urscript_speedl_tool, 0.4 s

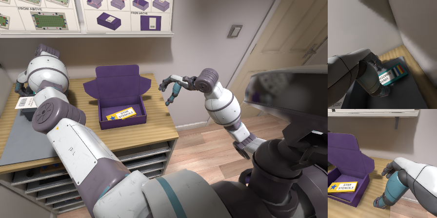R 93 611 646, -48 87 -14, -27 1 96, 90, tips 21 3 153, 30 113 155, 6 113 154. L -606 717 681, -3 100 -1, 89 3 45, 69, tips 21 -13 153, 30 -103 155, 5 -103 155. Base. Camera 1630, 11 74 66, 99 -14 0

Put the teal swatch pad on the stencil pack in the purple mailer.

speedl(in_tool([0.000, 0.000, 0.000, 0.00, 0.00, 0.00]), a=5) # right
rq_move(63) # right
set_thumb([0.000, 0.000, 0.000]) # right
set_index([0.000, 0.000, 0.000]) # right
set_middle([0.000, 0.000, 0.000]) # right
speedl(in_tool([0.001, 0.001, 0.026, 0.00, 0.00, 0.00]), a=5) # left
rq_move(106) # left
set_thumb([0.000, 0.000, 0.000]) # left
set_index([0.000, 0.000, 0.000]) # left
set_middle([0.000, 0.000, 0.000]) # left
set_base([0.000, 0.000, 0.000])
